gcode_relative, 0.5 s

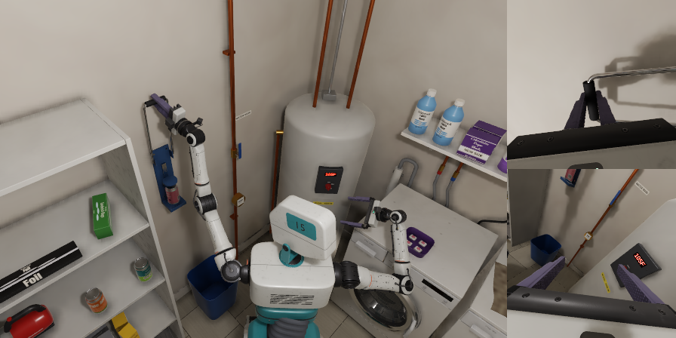R 453 -326 1054, 53 72 -45, 83 -36 42, 128. L 529 597 1622, 57 74 34, 24 24 -94, 24. Camera -705 155 2290, 76 1 -64, 3 -100 2

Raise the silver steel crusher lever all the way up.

T1 G91 G1 X0.0 Y-0.1 Z0.0
T2 G91 G1 X13.6 Y11.6 Z0.9 A-1.9 B2.2 C-0.3 S0.0
